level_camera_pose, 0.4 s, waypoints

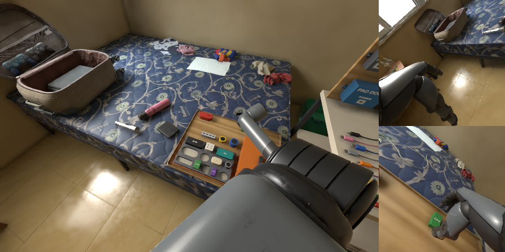R 332 663 576, 1 100 0, 39 0 92, 52, tips 16 13 123, 27 81 125, 6 81 125, -13 40 67. L -573 389 -57, 0 100 0, 62 0 -79, 96, tips 17 13 122, 29 -106 123, 6 -107 125, -18 -107 121. Base. Head -38 50. Camera 723, 0 76 64, 100 0 0
R583666394501600500539500592052t500500500i500500500m500500500r500500500 L357597236500600500562500421096t500500500i500500500m500500500r500500500 B500500500 E500500

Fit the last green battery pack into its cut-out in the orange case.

R585674394501600500538500592051
